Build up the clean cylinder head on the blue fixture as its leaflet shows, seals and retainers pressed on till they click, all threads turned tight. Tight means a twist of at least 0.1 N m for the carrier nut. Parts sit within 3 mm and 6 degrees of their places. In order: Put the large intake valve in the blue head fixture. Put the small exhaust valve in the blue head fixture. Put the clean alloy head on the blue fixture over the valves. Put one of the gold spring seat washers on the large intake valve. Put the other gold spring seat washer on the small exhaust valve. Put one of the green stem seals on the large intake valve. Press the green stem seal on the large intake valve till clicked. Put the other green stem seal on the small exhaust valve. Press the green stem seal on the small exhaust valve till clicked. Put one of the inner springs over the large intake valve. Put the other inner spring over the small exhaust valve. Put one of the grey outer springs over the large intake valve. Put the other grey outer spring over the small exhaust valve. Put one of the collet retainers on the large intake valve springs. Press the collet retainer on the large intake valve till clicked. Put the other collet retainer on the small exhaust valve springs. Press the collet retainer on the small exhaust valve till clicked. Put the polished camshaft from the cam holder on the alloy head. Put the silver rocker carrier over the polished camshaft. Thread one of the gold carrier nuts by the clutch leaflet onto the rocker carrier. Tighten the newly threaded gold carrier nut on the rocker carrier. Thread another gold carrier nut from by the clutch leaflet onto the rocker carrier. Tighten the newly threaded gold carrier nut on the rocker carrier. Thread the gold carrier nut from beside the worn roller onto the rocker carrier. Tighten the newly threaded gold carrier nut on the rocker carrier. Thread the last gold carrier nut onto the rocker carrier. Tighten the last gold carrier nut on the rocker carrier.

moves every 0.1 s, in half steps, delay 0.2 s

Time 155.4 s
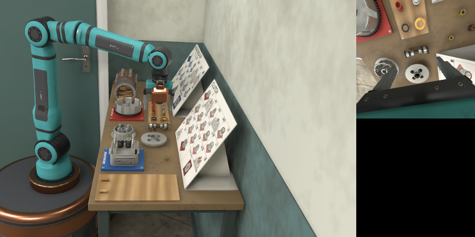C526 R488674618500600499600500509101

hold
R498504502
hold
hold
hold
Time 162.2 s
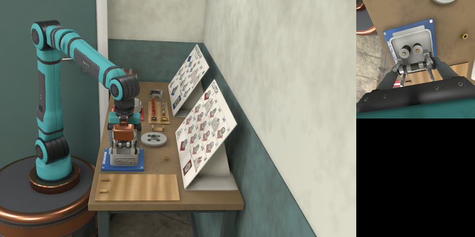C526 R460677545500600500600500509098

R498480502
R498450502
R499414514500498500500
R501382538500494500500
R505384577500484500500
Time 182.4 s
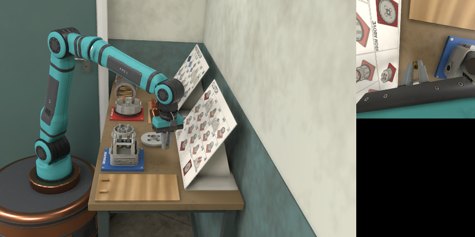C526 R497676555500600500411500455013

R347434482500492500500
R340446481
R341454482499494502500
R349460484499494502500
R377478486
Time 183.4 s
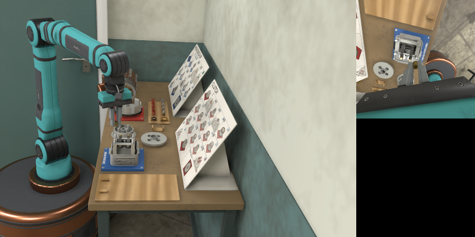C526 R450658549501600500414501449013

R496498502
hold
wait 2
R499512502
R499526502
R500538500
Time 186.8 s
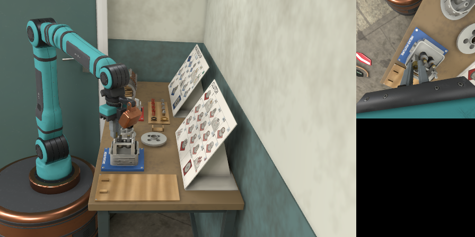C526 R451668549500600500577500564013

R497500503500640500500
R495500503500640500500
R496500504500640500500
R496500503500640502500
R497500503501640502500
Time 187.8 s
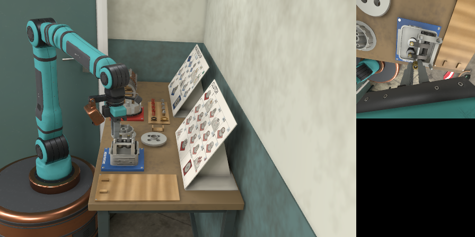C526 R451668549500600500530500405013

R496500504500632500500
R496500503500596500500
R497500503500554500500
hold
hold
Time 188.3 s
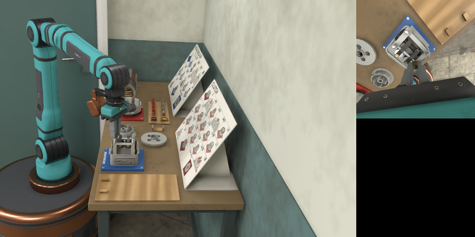C526 R451668549500600500447500415013

hold
hold
R498498501
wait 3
R498498501500500500510
R498498501500500500509
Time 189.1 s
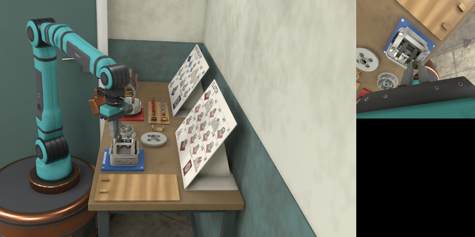C526 R451668549500600500443500418013

hold
R497496502
R497496502500482500500
R497498502500440500500
R497500502502398499500
R497500502502368499500
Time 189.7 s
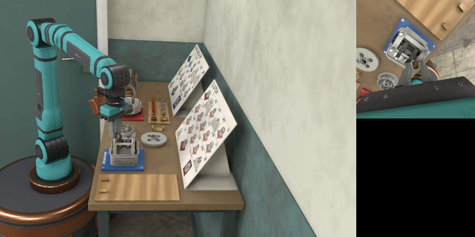C526 R451668549499600500447500415022

R497498503500356500500
R496498503500352500500
R498496502500352500500
R498496501500354500500
R497496501500354500500
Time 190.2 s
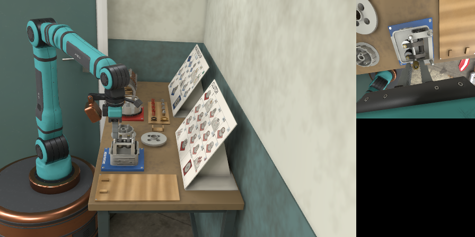C526 R450669549499600500535501406022

R499496502501354498500
R498498501502352499500
R498498501502352499500
R496498501499352498500
R496496502500352498500
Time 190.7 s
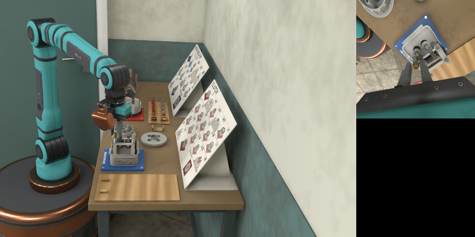C526 R451668549499600501598501483022

R498496502500354498500
R497496501500354500500
R497496501500354500500
R497496500500352500500
R498496501502352499500
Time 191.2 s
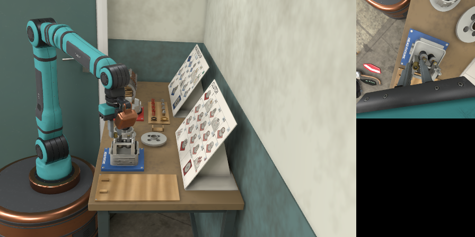C526 R450668549499600500565501576022

R498498501502352499500
R498498502502352500500
R498498502500354500500
R498496501500354500500
R497496501500354500500
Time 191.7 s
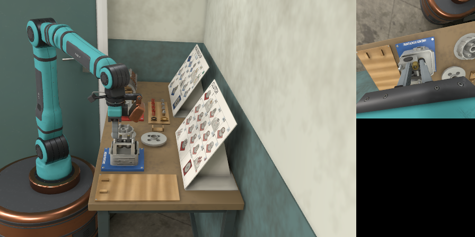C526 R450668549499600500467500594022

R497496500503352500500
R498498501503362500500
R498498501502402499500
R498498501500448500500
hold
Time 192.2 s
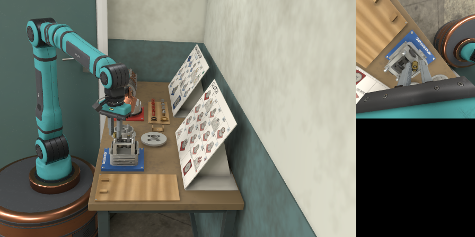C526 R450668549500600500402500522022

hold
hold
R498496502500500500478
hold
hold
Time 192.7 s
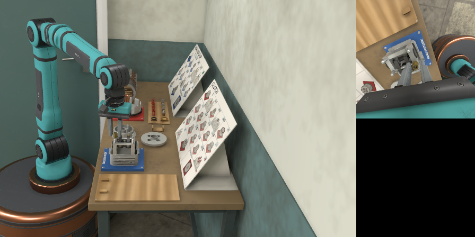C526 R450668549500600500400500508018

R496498502
hold
R496498502500528500500
R496498502500572500500
R496498502500612500500
R496498503500634500500
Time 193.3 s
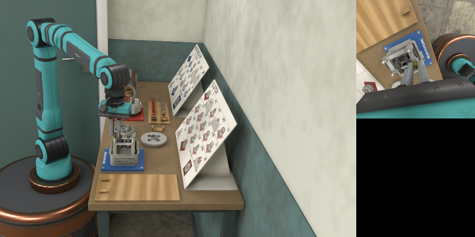C526 R451668549500600500402500521013

R496498501498642501500
R497498502498644501500
R496498501499644501500
R496498502498644499500
R495498502498644499500
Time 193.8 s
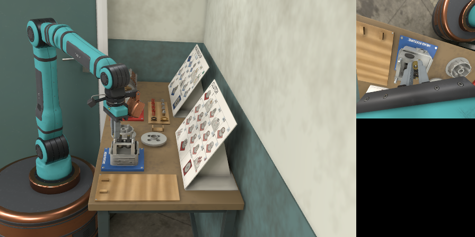C526 R451668549500600500461500592013

R495498503498646500500
R496498502500646502500
R495498503500644502500
R494498502498644501500
R495498503498644501500
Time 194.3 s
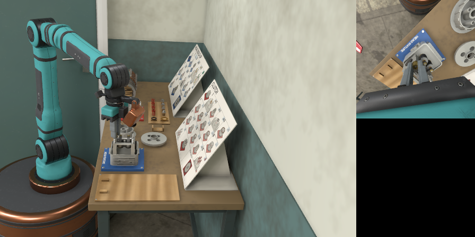C526 R451668549500600500557500582013

R494498503499644501500
R495498504499644502500
R497498503499644502500
R495498503500644502500
R496498504500644502500
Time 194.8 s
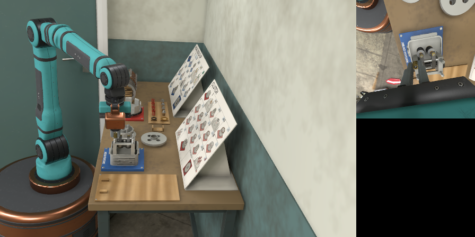C526 R451668549500600500600500495013

R497498503500644500500
R495498504500644500500
R495498504500644500500
R497498503500646500500
R496498502500646500500
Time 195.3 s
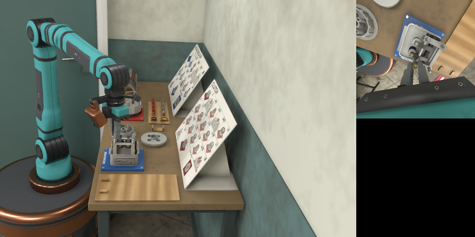C526 R451668549500600500550500413013

R497498503500644500500
R496498504500644500500
R496498502500616500500
R497498503500574500500
hold
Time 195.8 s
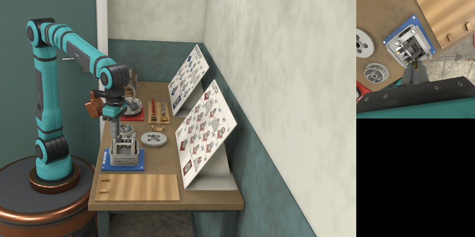C526 R451668549500600500455500411013

hold
hold
hold
R498498501
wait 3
R498498501500500500510
R498498501500500500509
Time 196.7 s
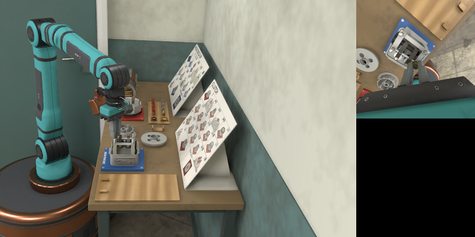C526 R451668549500600500443500418013

hold
R497496502
R497496502500494500500
R497496502500458500500
R497498502500414500500
R497498502500376500500
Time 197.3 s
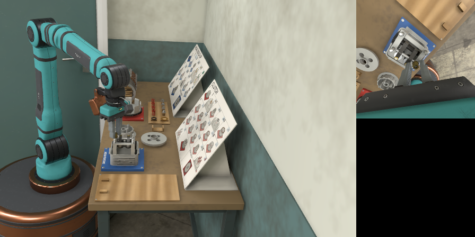C526 R451668549500600500447500415022

R496498502502360499500
R497496503500354500500
R498496502500354500500
R498496502500352500500
R497498501500352500500
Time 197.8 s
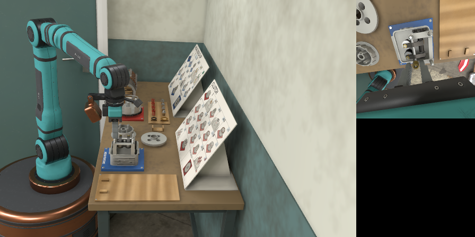C526 R450668549499600500536500407022

R497498501500352500500
R499498501500352500500
R497496502500354500500
R498498501500354500500
R496498501502354498500
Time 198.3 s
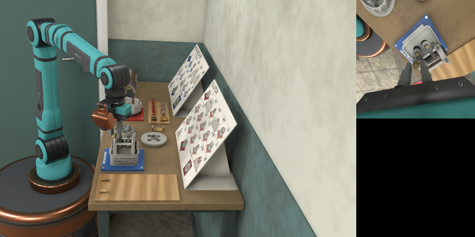C526 R451668549499600500599501484022

R498498502502352498500
R498496501501352498500
R499496502500352500500
R497496500500354500500
R498498501500354500500
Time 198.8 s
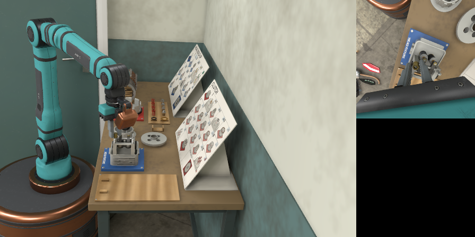C526 R450668549500600500564500577022

R496498502502354499500
R497498503502352499500
R496496502502352500500
R498498500500352500500
R498498499500354500500
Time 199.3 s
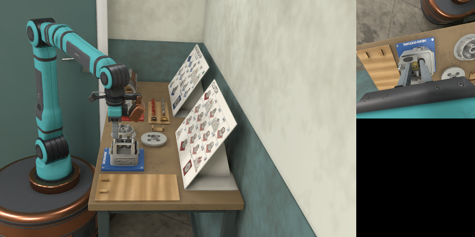C526 R450668549500600500466500594022

R499498502500354500500
R499496501500354500500
R498496501502386499500
R498496501502430499500
hold
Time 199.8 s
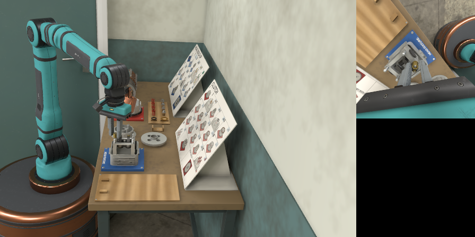C526 R450668549500600500402500521022

hold
hold
R496498502
R496498502500500500478
hold
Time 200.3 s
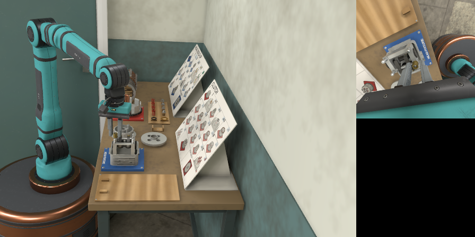C526 R451668549500600500400500509022

hold
hold
R496498502500514500500
R496498502500554500500
R496498502498596500500
R496498501498628500500
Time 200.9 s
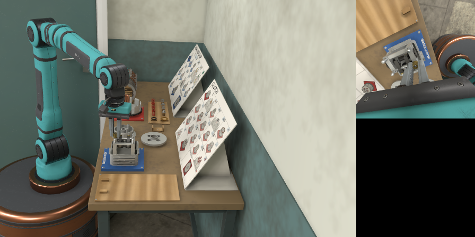C526 R451668549500600500401500512013

R496498501498640501500
R496498502500644500500
R496498501500644500500
R496498502500644500500
R495498502499644502500
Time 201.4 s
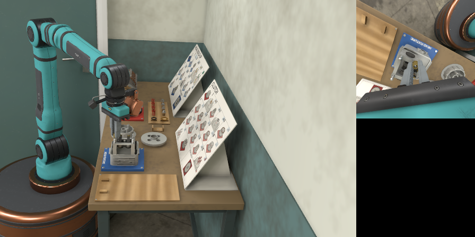C526 R451668549500600500446500584013

R495498503499644502500
R494498504500644502500
R494498503500644500500
R495498504500644500500
R495498503500644500500
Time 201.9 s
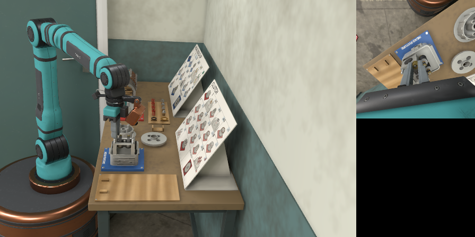C526 R451668549500600500542500591013

R496498504501644501500
R495498504500644500500
R496498505500644500500
R495498505500644502500
R496498504500644502500
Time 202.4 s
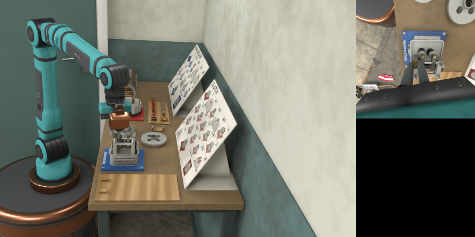C526 R451668549500600500599500513013

R497498505500644502500
R495498504500644500500
R496498505500644500500
R496498504500644500500
R498498503500644500500
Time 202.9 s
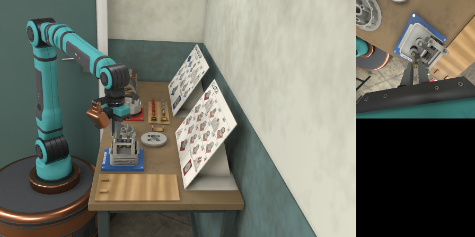C526 R451668549500600500564500423013

R497498503500644500500
R497498504500644500500
R498498502500632500500
R497498503500592500500
hold
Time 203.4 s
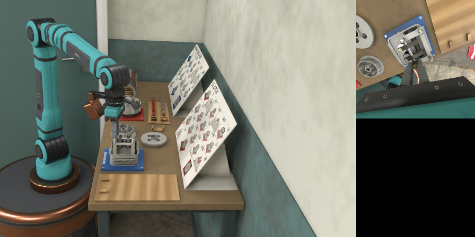C526 R450668549499600500470500405013

hold
hold
hold
R497498502500500500510
R497498502500500500509
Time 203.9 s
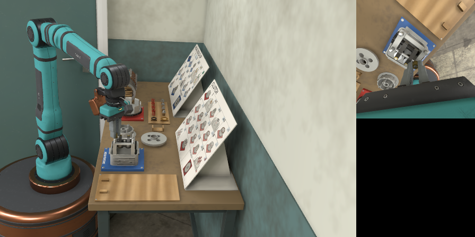C526 R451668549499600500442500418013

hold
R498496501500468500500
R498496501500422500500
R498496501502380499500
R498498501502360499500
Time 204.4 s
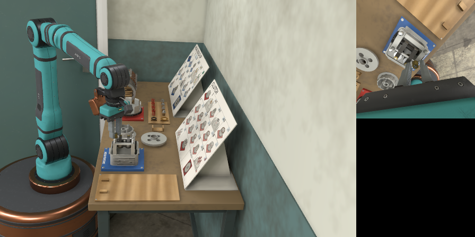C526 R450668549499600500449500414022

R498498501500354500500
R498498502500354500500
R498496504500352500500
R497496503500352500500
R497498501501352498500
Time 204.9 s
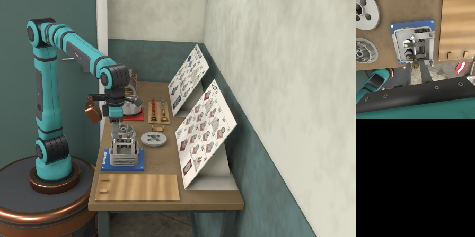C526 R450668549499600500542501409022

R497498500501354499500
R498498501500354500500
R498496501499354498500
R496496503500352498500
R496496502500352498500
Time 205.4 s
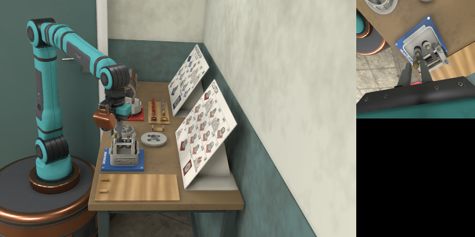C526 R450668549499600500599501490022

R498498502500352500500
R497498501500354500500
R499498502500354500500
R499498501501354499500
R498496501502352499500
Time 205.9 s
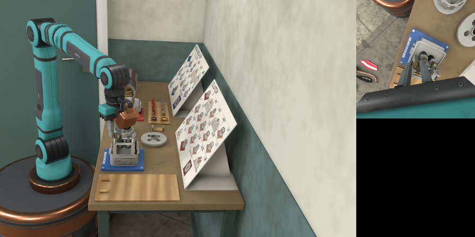C526 R450668549499600500559501581022

R496498501502352499500
R496498500500352500500
R498498502500354500500
R497496501500354500500
R499496502500354500500
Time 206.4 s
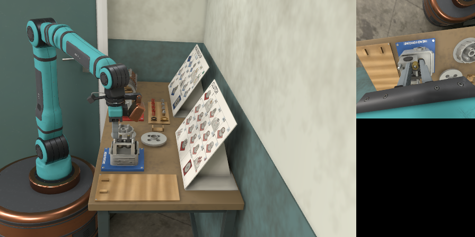C526 R450668549500600500460500592022

R499496502502352501500
R498498501500376500500
R498498501500422500500
R496498501500464500500
hold
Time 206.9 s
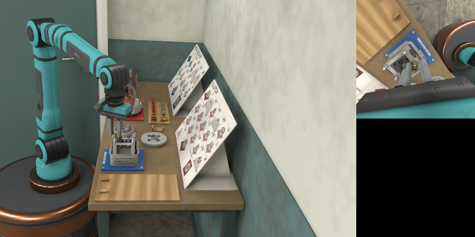C526 R451668549500600500402500518022

hold
hold
R498498502500502500478
hold
hold
hold
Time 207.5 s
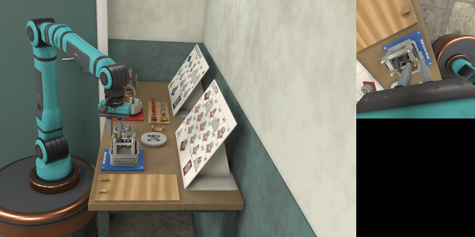C526 R451668549500600500400500509014

R496498502500506500500
R496498502500544500500
R496498502500588500500
R496498503500624500500
R496498501500638500500
R495498503500642500500
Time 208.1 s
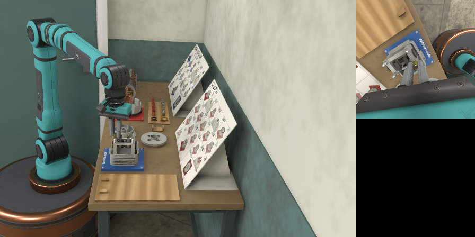C526 R451668549500600500407500536013

R494498502500644500500
R495498503500644500500
R495498502500644500500
R495498503500644500500
R494498503500644500500
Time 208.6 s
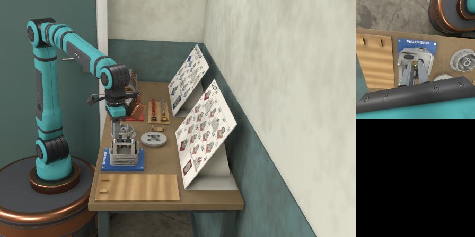C526 R451668549500600500479500598013

R494498503498644500500
R495498504498644501500
R495498503498644501500
R495498504500644500500
R495498503500644500500
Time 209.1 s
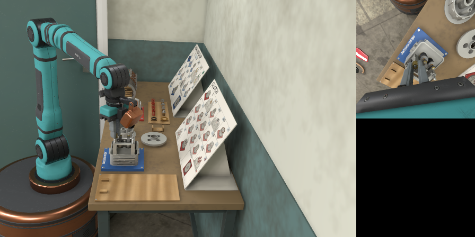C526 R451668549500600500572500570013

R495498504500644500500
R495498505500644500500
R496498504500644502500
R495498505500644502500
R495498504501644502500
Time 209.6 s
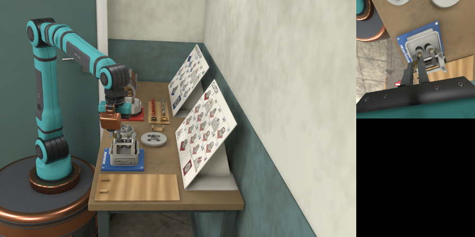C526 R451668549500600500597500477013

R496498505500644500500
R496498504500644500500
R496498505500644500500
R497498503500644500500
R497498503500644500500
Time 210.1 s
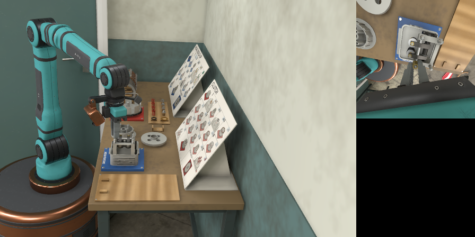C526 R450668549500600500533500405013

R496498504500636500500
R496498503500600500500
hold
hold
R497498502500506500500
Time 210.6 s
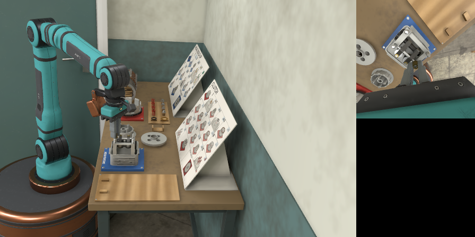C526 R451669549500600500447500415013

hold
hold
hold
R497498502500500500510
R497498502500500500509
hold
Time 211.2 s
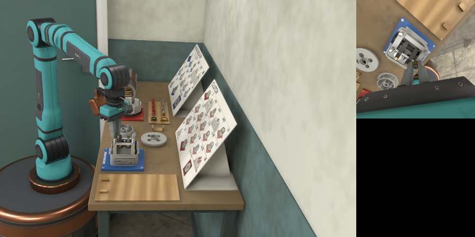C526 R451669549500600500443500418013

hold
R498496501500476500500
R498496501500432500500
R497496502502388499500
R496498502502362499500
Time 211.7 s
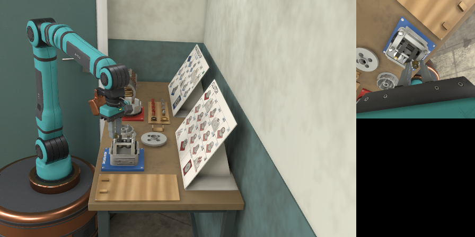C526 R450669549499600500448500415022

R496498501500354500500
R498498502500352500500
R498498502500352500500
R499496502500352500500
R497496501500352500500
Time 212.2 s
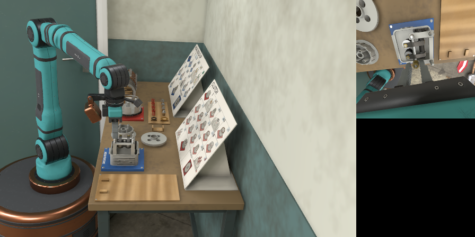C526 R450669549499600500539501408022

R499496502500352500500
R497498502500352500500
R498498501501352497500
R498498500501352498500
R498496500500352498500
